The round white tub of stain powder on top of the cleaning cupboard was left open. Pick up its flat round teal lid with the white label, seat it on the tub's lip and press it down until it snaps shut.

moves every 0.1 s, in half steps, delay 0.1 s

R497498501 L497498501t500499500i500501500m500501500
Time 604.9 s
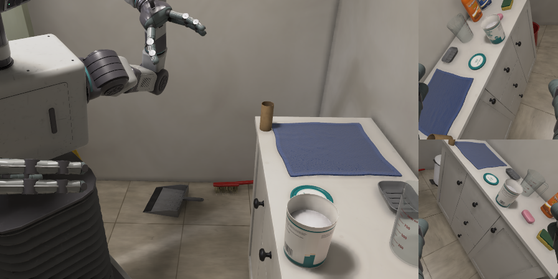C531 R445576351571544556571457444126t500425646i512574647m488574647e348628327 L479568488557552436418544463126t500575645i512426647m488426647e445622566

L507502494499498502500t500497500
L522510486500494504500t500496501i500503501m500503501
L545522470500490509500t500498500i500503500m500503500
L569534457503484512500t500498501i500502501m500502501
L582542448501480516500t500496501i500503501m500503501
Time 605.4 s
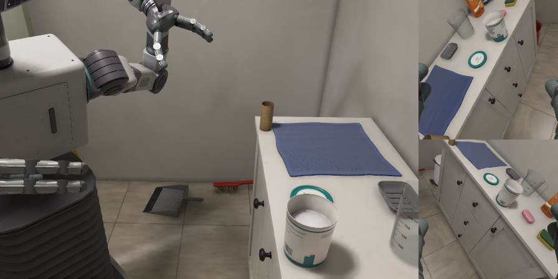C531 R445576351571544556571457444126t500425646i512574647m488574647e348628327 L488573483558556440418539457125t500571646i512429647m488429647e444619568

L585546447501480516500t500499500i500500499m500500499e526448510
L584546449501480516500t500497501i500503501m500503501e542444504
L584546449501478516500i500502500m500502500e554438499
L585550447500478515500t500501500i500499500m500499500e561442493
L585550447500478513500t500498500i500502500m500502500
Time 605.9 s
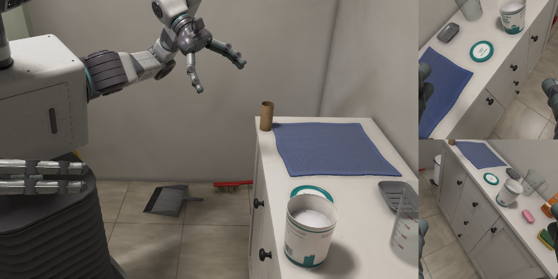C531 R446576351571544556571457444126t500425646i512574647m488574647e348628327 L511586469558565452422527443119t500568647i512432648m488432648e455605569

L584552449502480514500i500501500m500501500
L584554449501480516500
L581556450501478516500t500504498i500498499m500498499
L581556450501478516500e582464452
L578558451501480516500i500498499m500498499e580476447
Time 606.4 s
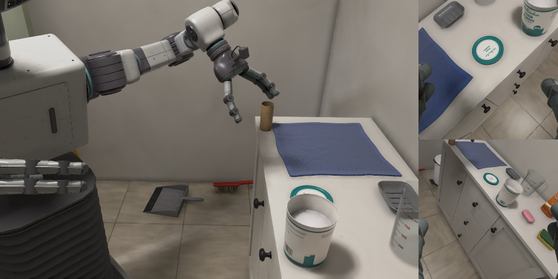C531 R446576351571544556571457444126t500425646i512574647m488574647e347628327 L533601457556574463431517430121t500570646i512432647m488432647e473592562

L578560451501480516500
L575562453500478513500
L572568454500478513500
L571572456501480516500
L569576457501480516500
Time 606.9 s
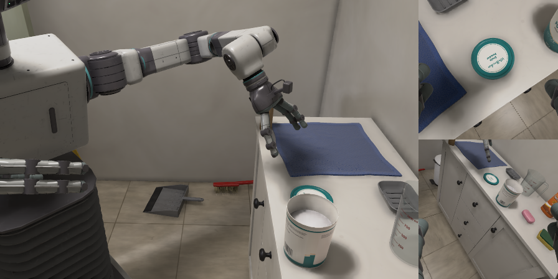C531 R445576351571544556571457444126t500425646i512574647m488574647e347628327 L553619445550583474443509418123t500571645i512431647m488431647e490587547

L560580462500484513500
L553584467501490507500
L542584476
L528578482500498500500
L513560491
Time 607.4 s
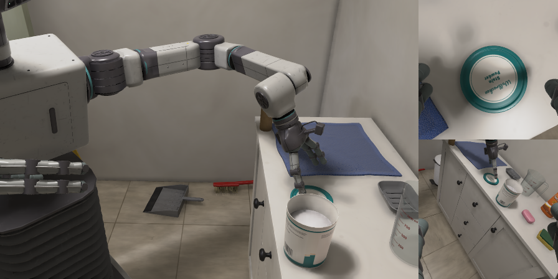C531 R446576351571544556571457444126t500425646i512574647m488574647e347628327 L566642437545587479449505414123t500571645i512431647m488431647e499588535

L504538495
L500520500
hold
hold
L496494498
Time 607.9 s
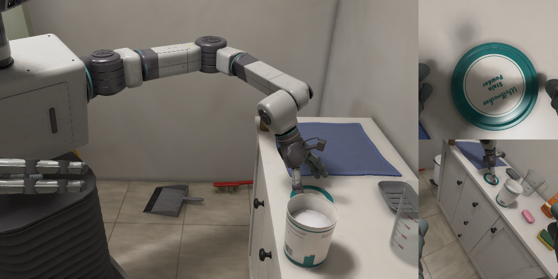C531 R446576351571544556571457444126t500425646i512574647m488574647e347628327 L567648437546586479450505414123t500571645i512431647m488431647e499589534

hold
hold
hold
L496492500
hold
L496492500
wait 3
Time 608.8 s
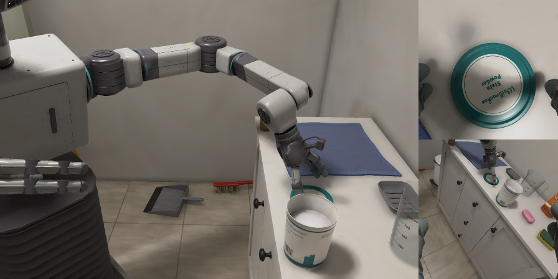C531 R446576351571544556571457444126t500425646i512574647m488574647e347628327 L567647437546586478450505414123t500571645i512431647m488431647e499589534

L499498497
L501500494
L501502494
L500504496
L499506497
L499508497
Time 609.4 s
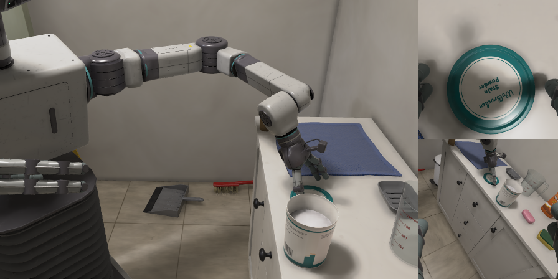C531 R446576351571544556571457444126t500425646i512574647m488574647e347628327 L567649435546586479450505414123t500571645i512431647m488431647e500589533

L498508499
L498508499
L497508501
L497508501
L497508501
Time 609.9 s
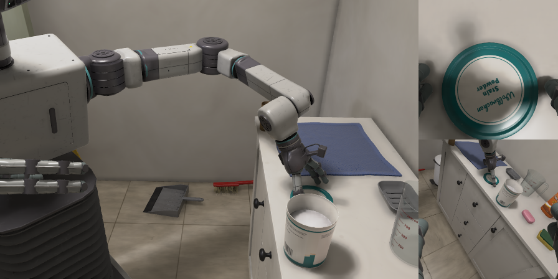C531 R446576351571544556571457444126t500425646i512574647m488574647e347628327 L568652435546586479450505414123t500571645i512431647m488431647e500589533

L498508499
L497496501
hold
Lt500499501
hold
